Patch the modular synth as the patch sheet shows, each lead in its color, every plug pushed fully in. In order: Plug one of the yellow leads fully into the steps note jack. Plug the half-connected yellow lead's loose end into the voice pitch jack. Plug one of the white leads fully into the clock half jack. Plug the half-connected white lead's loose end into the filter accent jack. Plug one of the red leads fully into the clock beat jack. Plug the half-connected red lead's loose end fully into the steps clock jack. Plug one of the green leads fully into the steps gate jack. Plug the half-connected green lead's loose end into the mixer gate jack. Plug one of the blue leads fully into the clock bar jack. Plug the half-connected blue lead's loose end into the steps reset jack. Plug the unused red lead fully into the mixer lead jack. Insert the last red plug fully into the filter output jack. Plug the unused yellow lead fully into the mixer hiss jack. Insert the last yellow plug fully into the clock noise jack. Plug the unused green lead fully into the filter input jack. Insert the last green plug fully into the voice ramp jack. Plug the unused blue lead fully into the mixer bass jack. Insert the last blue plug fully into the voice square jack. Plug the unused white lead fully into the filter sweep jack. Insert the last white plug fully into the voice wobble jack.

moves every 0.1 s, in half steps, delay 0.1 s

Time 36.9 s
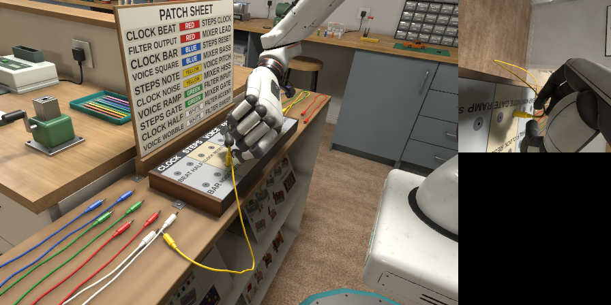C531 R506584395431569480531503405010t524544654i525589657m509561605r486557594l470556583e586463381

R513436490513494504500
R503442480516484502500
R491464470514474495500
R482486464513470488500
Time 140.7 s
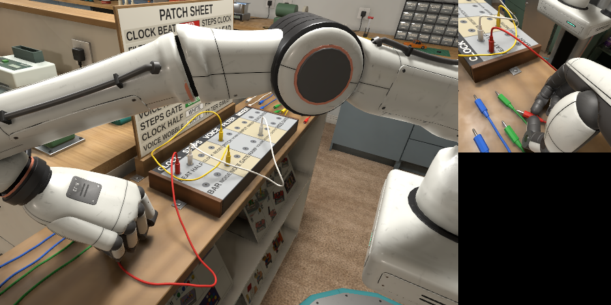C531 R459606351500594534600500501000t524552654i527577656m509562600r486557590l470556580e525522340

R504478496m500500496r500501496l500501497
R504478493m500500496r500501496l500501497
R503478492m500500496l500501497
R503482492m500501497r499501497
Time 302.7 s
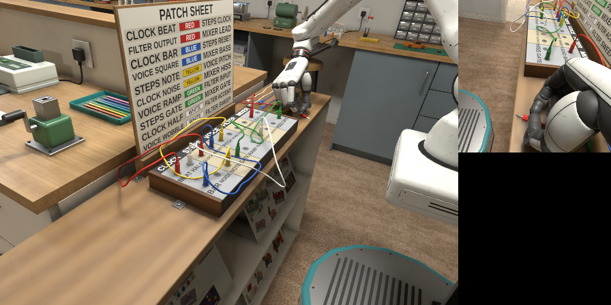C531 R569604490529591469427500432000t525557654i527574657m509561601r486557591l470556582e612485465

R503518497t500503500i501496498m500501496r500501496l500501497
Rt499503500i500495498m500500496r500501496l500501497
Rm500500496r500501496l500501497
Rm501501496r500501496l500501497
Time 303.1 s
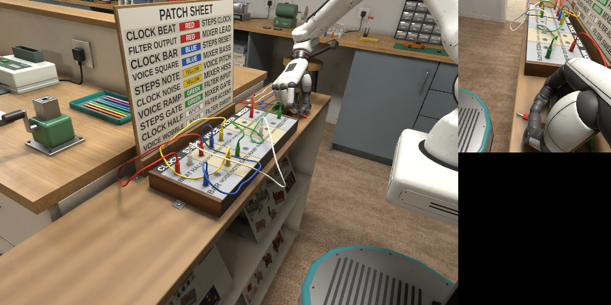C531 R569605491529591470427500432000t526558652i527574656m509562596r486558586l470557578e612485465

Ri501496499m500501498
Rt498500501i500499500m500500501r500501500l501500500
Rt498494502i499506501m500501505r500499503l501498505
Rt498489503i498512501m500501507r500498510
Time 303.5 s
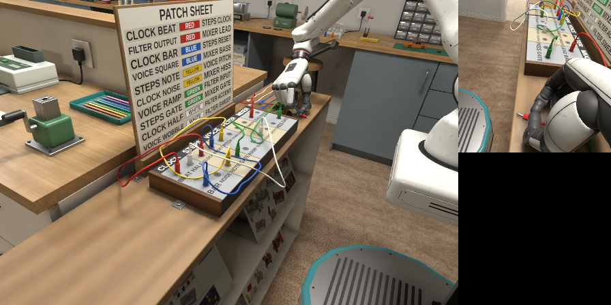C531 R569605491529591470427500432000t526558652i527574656m509563593r486559583l469558575e612485465

Rt498487503i498512501m500500505
Rt497485505m499501505l500500502
Rt496486506m500500503r500500503l500500502
Rt496488507m500500503l500500502
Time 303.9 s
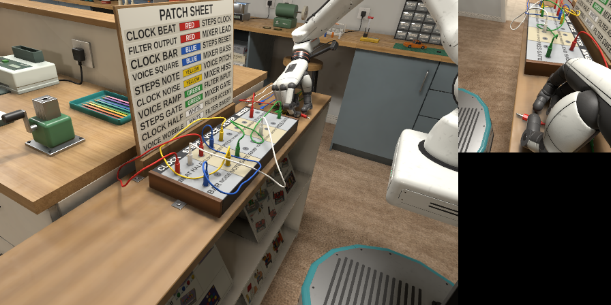C531 R569606491529591470427500432002t527552650i525587656m509563600r486557592l470556580e612485465

Rt495488507m500500502l500500502
Rt495490507m500500502l500500502
Rt499501501m500499502l501500502
Rt499502501
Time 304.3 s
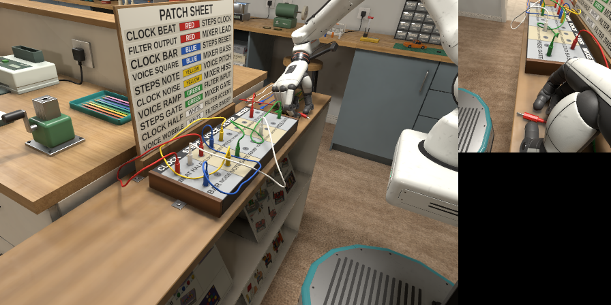C531 R570606491529591470427501432013t524541655i525588657m509563603r486557594l469556583e612486465

Rt499504500m500499502
hold
Rt499504500
R500500497
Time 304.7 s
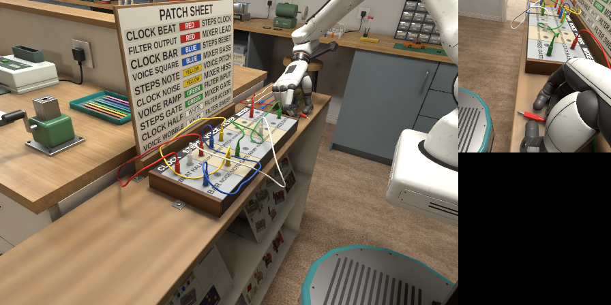C531 R570606491529591470427501432010t524544655i525588657m509562605r486557594l470556584e612486465

R499486499t500503500
R496470501
R487462515t501500499
R477466525
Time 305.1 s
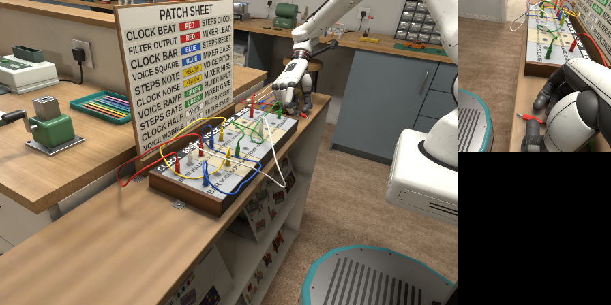C531 R569604491529591469427500432007t524547655i525588657m509561606r486557594l470556584e612485464

R473472529
R475478526t500499500
R486486517
R496494504
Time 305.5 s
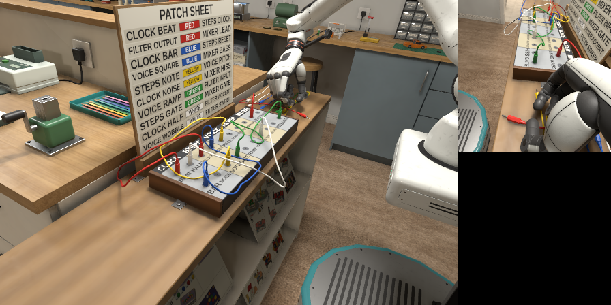C531 R564597497529591469427500432007t524546655i525588657m509561606r486557594l470556584e610487466

hold
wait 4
R503500497
hold
R501498499
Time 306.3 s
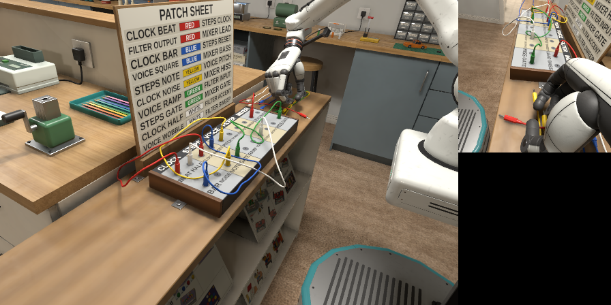C531 R563597497529591469427500432008t524546655i525588657m509561606r486557594l470556584e610488466

hold
hold
R501498501
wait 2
R501500499
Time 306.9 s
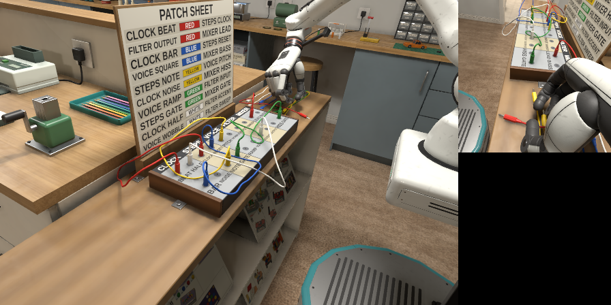C531 R563597498529591469427500432008t524546655i525588657m509561606r486557594l470556584e610488466

hold
hold
R513506488501500501500
R525516474503498503500
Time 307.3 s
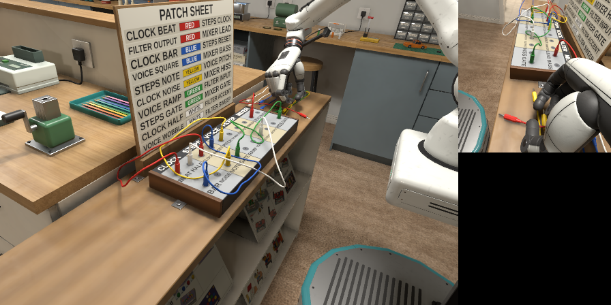C531 R563597498529591469427500432008t524546655i525588657m509561606r486557594l470556584e610488467

R527522471
R525522474503498500500
R517522481
R510522487500498500500
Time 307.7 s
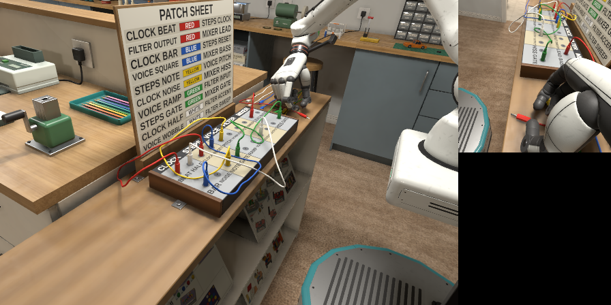C531 R569602492529591471428501431008t524546655i525588657m509561606r486557594l470556584e612484464

R507522493497500500500
R504520496496504499500
R501512499
hold
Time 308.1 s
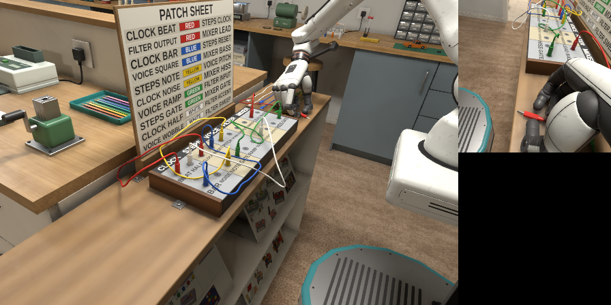C531 R570607491529591469427500431008t524546655i525588657m509561606r486557594l470556584e611486466

hold
Rt499502501i500498501
Rt499504501i500496501
hold
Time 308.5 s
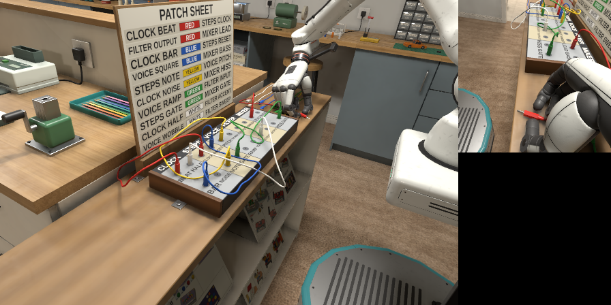C531 R570607491529591469427500432007t525546654i525587656m509561606r486557594l470556584e611487466

Rt499504500i500495500
Ri501495500
Rt499503500i500495500
R501502499t499503500i500495500
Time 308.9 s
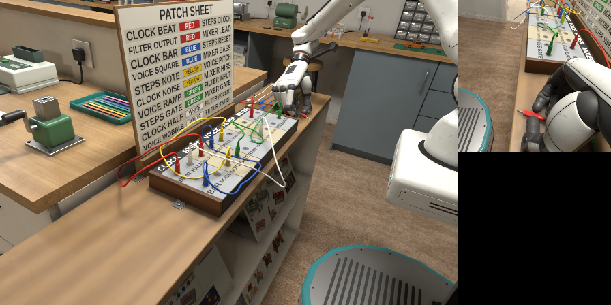C531 R570607491529591469427500432000t525550654i526582657m509561606r486557594l470556584e611486466

Rt499503500i499500500
Rt499500499i500499499m500500499r500501499
Rt500502498i501497498m500500496r500500496l500500497
Rt500501499m500499495
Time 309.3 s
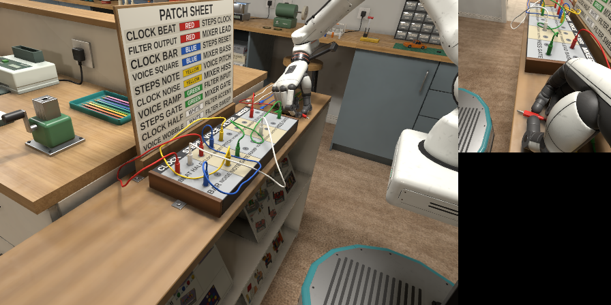C531 R570607491529591469427500432000t525552654i526580657m509562605r486557594l470556584e611487466

R501496499t500502500i501496499m500500495r500500496l501500496
R501490499i500497499m500500495r500500496l501501496
R501484499m500500495r500500496
R500480500i500499500m500500496r500500496l500501497
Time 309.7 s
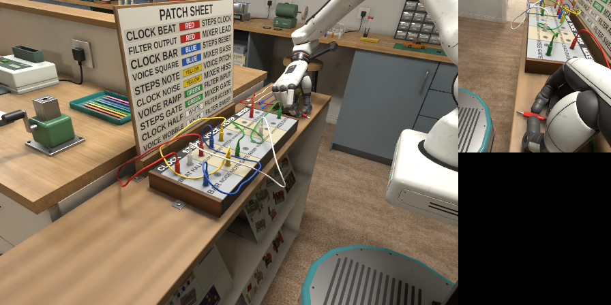C531 R570606491529591469427500432000t525551654i526578656m509561599r486557589l470556580e612486466

R499478501m500501498r499501497
R496478504r499502499
R494480506
R494482506
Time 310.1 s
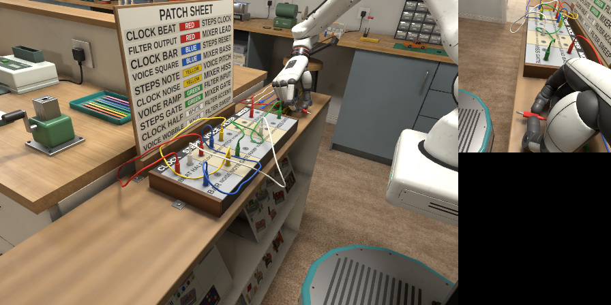C531 R569601492529591469427500432000t525551654i526579657m509562595r486558585l470558577e612485465

R497488503
hold
hold
R496474504506504503500i500498499m500500501l501500501
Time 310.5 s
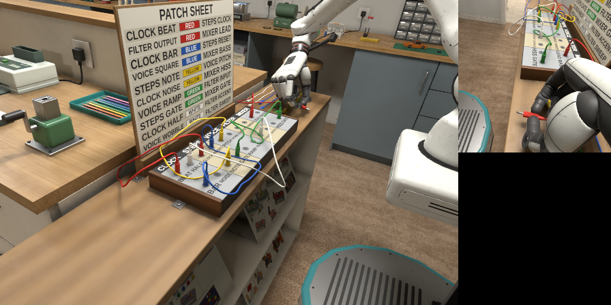C531 R568600493529591469427500432000t525551654i526579657m509562595r486558586l470557577e612485464

R491448511513508507500t500504498i500497498m500500499r500501499l501500500
R487424515518512513500t501505498i501496498m500501497r500501497l500501498
R484412518521514516500t501504498m500501496r500501496l500501497
R484406515522516517500m500501497l500501497
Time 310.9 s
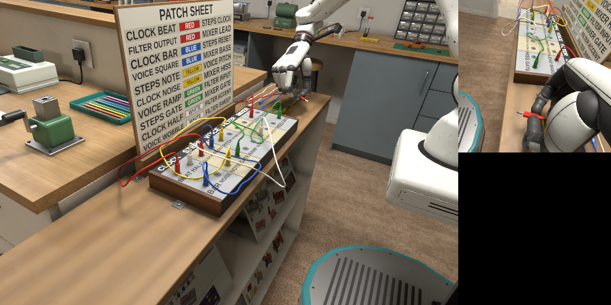C531 R566590496523594475423501436000t524552654i526578656m510563595r486559585l470558577e616478459

R484414507521520516500t501504498i500496498m500500498r500501497
R485434493518524516500t501505498i501495498m500500498r500502498l500500498
R486458480514528514500t501506498i501494497
R488472470511530514500t501507497i501493497m500501498r499501498l500500499
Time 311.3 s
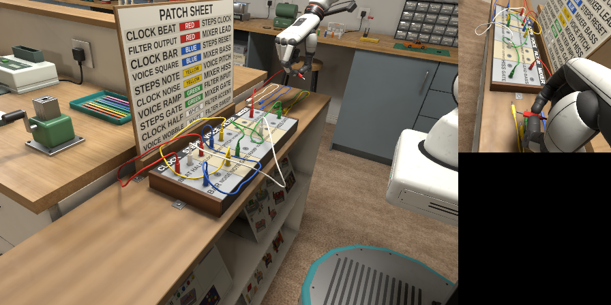C531 R561572498508599489414501449000t525552654i526578656m510563591r486560581l469559573e625466443

R488474467512530516500t501508497i501493496
R487472463515530516500i501492496
R487472460517528514500t501508496l501501500
R485474459518528513500t501509496
